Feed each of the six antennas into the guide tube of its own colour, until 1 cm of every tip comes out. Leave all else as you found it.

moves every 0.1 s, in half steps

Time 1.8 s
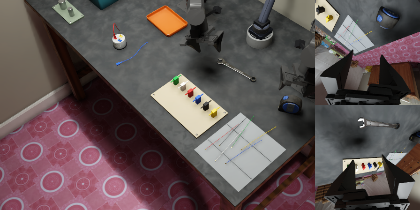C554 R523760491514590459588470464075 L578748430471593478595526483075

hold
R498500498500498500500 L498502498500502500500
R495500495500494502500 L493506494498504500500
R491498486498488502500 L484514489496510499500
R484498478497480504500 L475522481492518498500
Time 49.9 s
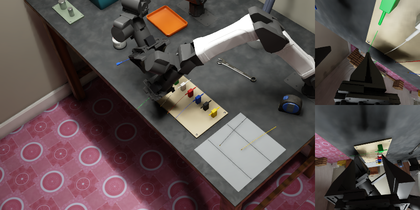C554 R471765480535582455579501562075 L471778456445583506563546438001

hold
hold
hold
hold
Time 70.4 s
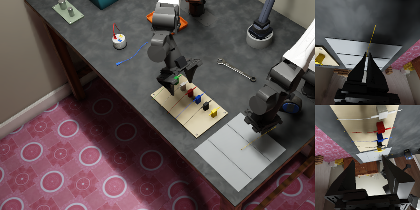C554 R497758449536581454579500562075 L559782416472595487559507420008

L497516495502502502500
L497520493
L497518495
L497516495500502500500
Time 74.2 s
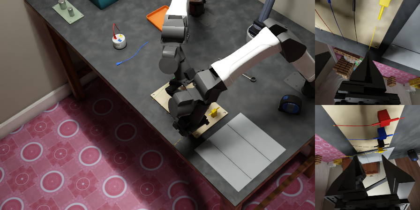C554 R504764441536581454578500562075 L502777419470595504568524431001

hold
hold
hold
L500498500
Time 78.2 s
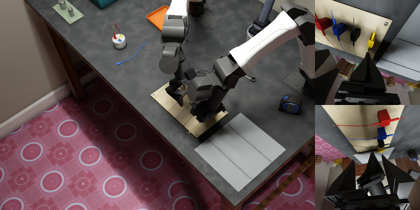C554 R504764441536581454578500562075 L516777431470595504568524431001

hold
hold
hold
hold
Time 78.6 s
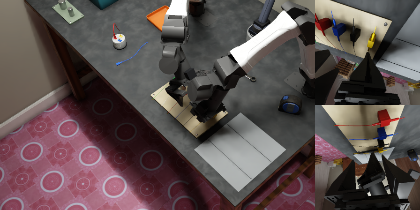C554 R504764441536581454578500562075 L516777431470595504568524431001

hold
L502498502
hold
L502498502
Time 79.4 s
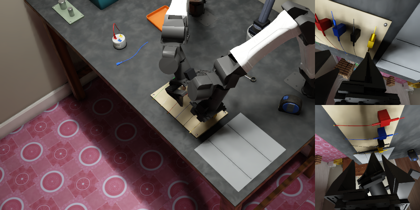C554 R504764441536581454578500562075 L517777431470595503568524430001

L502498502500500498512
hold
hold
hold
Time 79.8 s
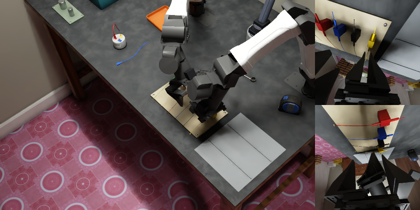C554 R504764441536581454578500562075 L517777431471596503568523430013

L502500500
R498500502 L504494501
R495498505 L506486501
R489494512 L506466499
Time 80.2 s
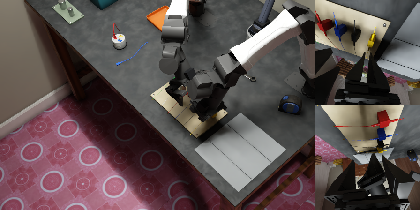C554 R503764442536581454579500562075 L517775431471596503568523431013

R483488521 L508448500500500500518
R476484530 L521432496
R470480537 L540420492500500500535
R467478540 L558418487
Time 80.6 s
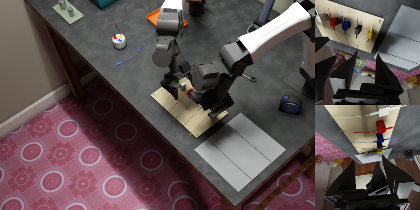C554 R499761447536581454579500562075 L522762430471596503568523431054

R465478542 L566420485500500500517
R470482539 L566430487
R475486534 L557440489502500500506
R483490525 L542456494
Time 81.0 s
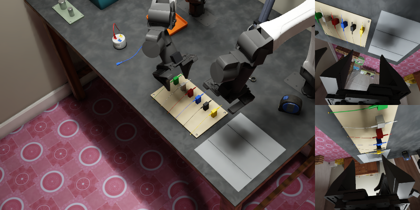C554 R493758454536581454579501562075 L533750427470595503568524431075

R489492516 L527470495
R494494509 L517484497
hold
hold
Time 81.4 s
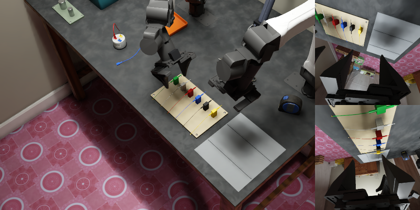C554 R492757455536581454579501562075 L536747427470595504568524431075

hold
hold
hold
hold
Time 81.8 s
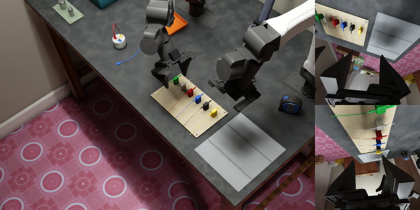C554 R492757455536581454579501562075 L536747427470595504568524431075

hold
hold
hold
hold
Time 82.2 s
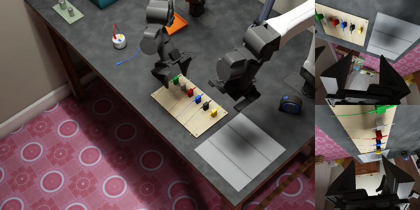C554 R492757455536581454579501562075 L536747427470595504568524431075

done
